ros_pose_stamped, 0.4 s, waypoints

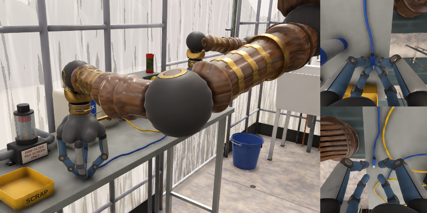R 552 -25 77, 0 0 -100, 71 -70 1, 43, tips 0 -32 178, 32 0 179, 0 31 178, -32 0 179. L 568 554 19, 0 0 -100, -73 -68 0, 12, tips 0 18 177, 18 -6 177, 2 -14 176, -13 4 176. Base. Camera -87 1067 462, 57 -77 -29, -80 -60 2
right_pose: {position: {x: 0.5522, y: -0.0245, z: 0.0774}, orientation: {x: 0.923, y: 0.384, z: 0.001, w: 0.003}}
right_gripper: {position: 0.0435}
right_thumb: {thumb_x: 0.0000, thumb_y: -0.0317, thumb_z: 0.1785}
right_index: {index_x: 0.0319, index_y: -0.0002, index_z: 0.1789}
right_middle: {middle_x: -0.0001, middle_y: 0.0314, middle_z: 0.1783}
right_ring: {ring_x: -0.0323, ring_y: 0.0003, ring_z: 0.1789}
left_pose: {position: {x: 0.5679, y: 0.5541, z: 0.0193}, orientation: {x: -0.917, y: 0.399, z: 0.000, w: 0.000}}
left_gripper: {position: 0.0122}
left_thumb: {thumb_x: 0.0000, thumb_y: 0.0182, thumb_z: 0.1769}
left_index: {index_x: 0.0176, index_y: -0.0056, index_z: 0.1768}
left_middle: {middle_x: 0.0023, middle_y: -0.0136, middle_z: 0.1765}
left_ring: {ring_x: -0.0125, ring_y: 0.0036, ring_z: 0.1756}
base: {forward: 0.0000, left: 0.0000, turn_left: 0.000}

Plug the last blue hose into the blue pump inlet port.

right_pose: {position: {x: 0.5521, y: -0.0242, z: 0.0774}, orientation: {x: 0.923, y: 0.384, z: 0.001, w: 0.002}}
right_thumb: {thumb_x: 0.0000, thumb_y: -0.0316, thumb_z: 0.1793}
right_index: {index_x: 0.0324, index_y: -0.0002, index_z: 0.1786}
right_middle: {middle_x: -0.0001, middle_y: 0.0319, middle_z: 0.1784}
left_pose: {position: {x: 0.5679, y: 0.5540, z: 0.0194}, orientation: {x: -0.917, y: 0.399, z: 0.000, w: 0.000}}
left_gripper: {position: 0.0211}
left_thumb: {thumb_x: 0.0000, thumb_y: 0.0234, thumb_z: 0.1764}
left_index: {index_x: 0.0230, index_y: -0.0047, index_z: 0.1767}
left_middle: {middle_x: 0.0017, middle_y: -0.0200, middle_z: 0.1761}
left_ring: {ring_x: -0.0196, ring_y: 0.0023, ring_z: 0.1759}
base: {forward: 0.0001, left: 0.0000, turn_left: 0.000}
